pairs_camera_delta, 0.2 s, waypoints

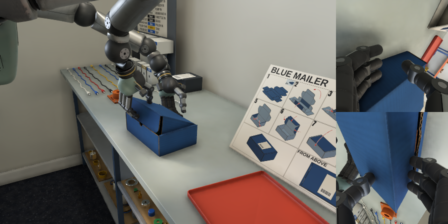R -95 -21 960, 22 68 70, -76 56 -31, 50, tips 0 -36 145, 23 34 147, 0 32 146, -23 32 147. L 43 1 1054, 35 87 -34, 53 -49 -69, 30, tips 0 24 145, 23 -23 147, 0 -23 147, -23 -23 147. Base. Camera 1265, 0 -92 -39

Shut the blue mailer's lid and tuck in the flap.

R: position x=+0 y=+1 z=+0 rotation rx=+0.1 ry=-0.1 rz=-0.3 grip=-15 thumb thumb_x=+0 thumb_y=+4 thumb_z=-1 index index_x=+0 index_y=-4 index_z=-1 middle middle_x=+0 middle_y=-1 middle_z=+0 ring ring_x=+0 ring_y=-3 ring_z=-1 | L: position x=+0 y=+0 z=+0 rotation rx=+0.0 ry=-0.1 rz=+0.1 grip=-1 thumb thumb_x=+0 thumb_y=+0 thumb_z=+0 index index_x=+0 index_y=+0 index_z=+0 middle middle_x=+0 middle_y=+0 middle_z=+0 ring ring_x=+0 ring_y=+0 ring_z=+0 | base forward=+1 left=+0 turn_left=+0.0
